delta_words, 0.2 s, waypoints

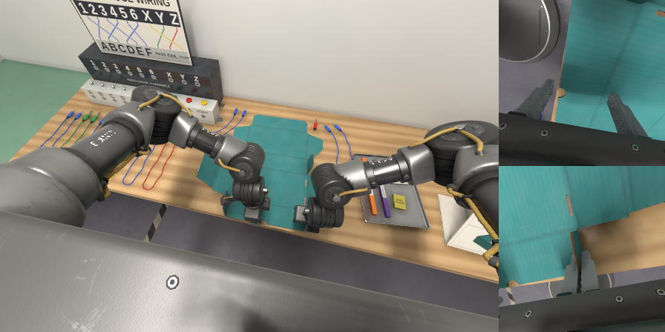R 191 706 230, 5 97 22, 98 0 -19, 2. L 33 711 262, 16 98 7, 19 -10 98, 80. Base. Camera 743, 0 85 53, 100 0 0

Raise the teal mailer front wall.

R up 4 away 4 tipnear 6 tipleft 1 close 2 L right 0 B500500500
